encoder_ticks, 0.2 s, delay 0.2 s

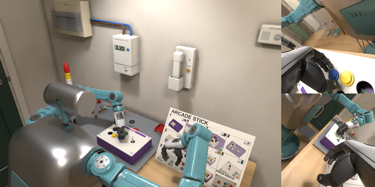R joints 124 93 -86 108 131 -96 -61, 381 -391 143, 0 0 -100, 6 100 0, 38, tips 16 20 124, 24 73 125, 7 73 125. L joints 112 18 -85 98 122 -69 -45, 419 -40 97, 0 0 -100, 54 84 0, 33, tips 15 -22 124, 24 -70 126, 6 -71 126. Torso joints 151. Base. Camera -244 -684 842, 71 53 -46, 59 -81 -1
3463,3102,1075,3276,3541,958,1351,38,16,20,124,24,73,125,7,73,125,3326,2255,1083,3166,3435,1264,1533,33,15,-22,124,24,-70,126,6,-71,126,151,0,0,2048

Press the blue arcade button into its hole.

3463,3102,1075,3276,3541,958,1351,37,16,21,124,24,72,125,7,73,125,3332,2253,1090,3162,3440,1256,1536,26,15,-24,124,24,-67,126,6,-67,125,151,0,0,2048
